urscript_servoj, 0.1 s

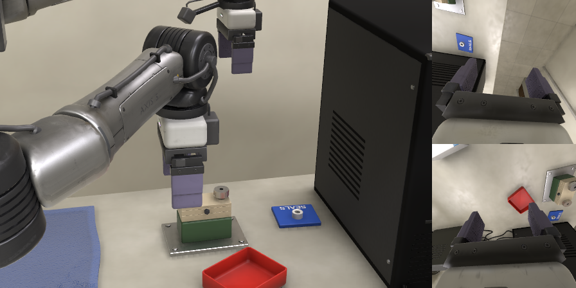R joints 93 80 -82 131 98 -98 54, 359 -366 232, 0 0 -100, 4 100 0, 85. L joints 96 22 -84 90 96 -98 69, 540 53 265, 0 0 -100, 0 100 0, 94. Torso joints 389. Camera 223 -1149 650, 21 89 -42, 97 -22 1
servoj([1.6227, 1.3970, -1.4306, 2.2859, 1.7037, -1.7097, 0.9384]) # right
rq_move(24) # right
servoj([1.6823, 0.3766, -1.4730, 1.5734, 1.6761, -1.7082, 1.2100]) # left
rq_move(0) # left
set_torso([0.389])

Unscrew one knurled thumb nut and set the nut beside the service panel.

servoj([1.5940, 1.3053, -1.4425, 2.3046, 1.6768, -1.6791, 1.2107]) # right
rq_move(133) # right
servoj([1.6827, 0.3770, -1.4731, 1.5729, 1.6760, -1.7086, 1.2089]) # left
